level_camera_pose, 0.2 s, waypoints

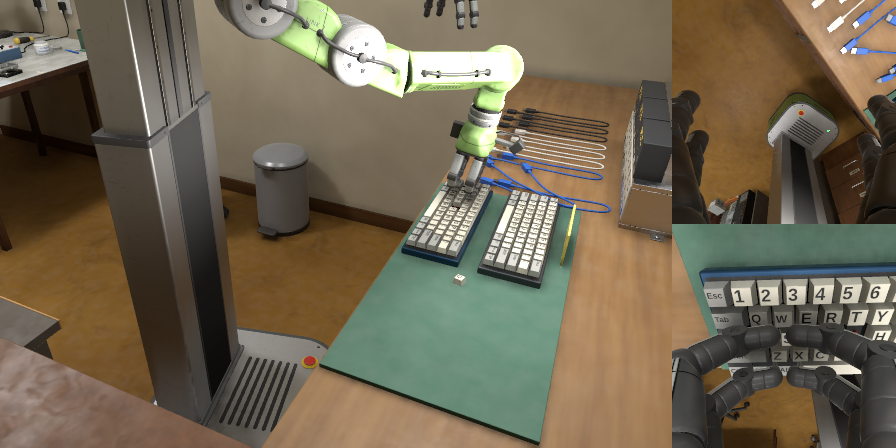R 266 531 1018, -13 99 6, -43 0 -90, 3, tips 18 -10 130, 18 10 130, -18 9 131, -18 -9 130. L 275 262 1387, 0 100 0, 39 0 -92, 126, tips 18 74 147, 18 -74 147, -18 -74 147, -18 74 147. Base. Camera 1378, 0 52 85, 100 0 0
R567633504487599506457500410003t500500500i500500500m500500500r500500500 L569566597500600500539500408126t500500500i500500500m500500500r500500500 B500500500

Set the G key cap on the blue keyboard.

R566632500488599505464500407018t500492500i500508500m500508500r500492500
